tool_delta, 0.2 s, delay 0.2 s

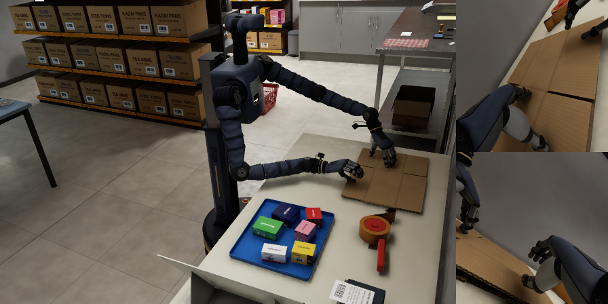R 482 969 1398, 73 56 -40, 49 -83 -27, 36, tips 15 22 124, 21 72 125, 4 72 125, -12 73 122, -27 75 109. L 642 1001 1571, 2 100 -3, -36 3 93, 96, tips 15 12 123, 21 -105 124, 4 -109 125, -13 -107 122, -27 -102 103. Base. Camera 1786, -4 49 87, 100 9 0

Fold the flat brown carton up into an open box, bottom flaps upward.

R499496496504500500500t500500500i500500500m500500500r500501500l500500500 L501506511495501501493t500500501i500500500m502519503r500500500l500498499 B500500500
